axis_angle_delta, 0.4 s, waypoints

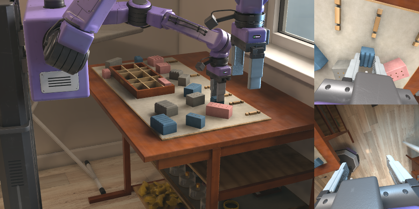R 476 -489 318, 0 0 -100, 0 -100 0, 94. L 609 66 49, 0 0 -100, 20 -98 0, 33. Base. Camera 46 -1490 679, 20 91 -37, 98 -21 -1

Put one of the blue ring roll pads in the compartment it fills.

right position: 0.0 0.0 0.0
left position: -0.5 0.7 2.8; rotation: -0.75 -0.65 -0.13 0.3; gripper: 2.3
base: 0.0 0.0 0.0
